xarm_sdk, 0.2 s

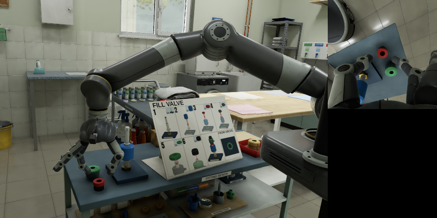R 331 643 854, 0 0 -100, 29 96 0, 52, tips 0 -39 176, 30 125 157, 0 36 178, -30 125 156. Camera -482 702 1259, 92 -31 -23, -31 -95 5
arm.set_servo_cartesian([331.0, 643.3, 854.4, -179.8, 0.2, 162.9])
arm.set_gripper_position(290)
arm.move_thumb(0.0, -38.9, 175.7)
arm.move_index(30.3, 124.6, 156.8)
arm.move_middle(0.0, 36.4, 177.6)
arm.move_ring(-30.3, 125.2, 156.5)

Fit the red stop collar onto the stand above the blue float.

arm.set_servo_cartesian([331.1, 643.6, 845.1, -179.8, 0.2, 162.9])
arm.set_gripper_position(291)
arm.move_thumb(0.0, -38.8, 175.8)
arm.move_index(30.3, 124.7, 156.7)
arm.move_middle(0.0, 36.8, 177.7)
arm.move_ring(-30.3, 125.6, 156.7)
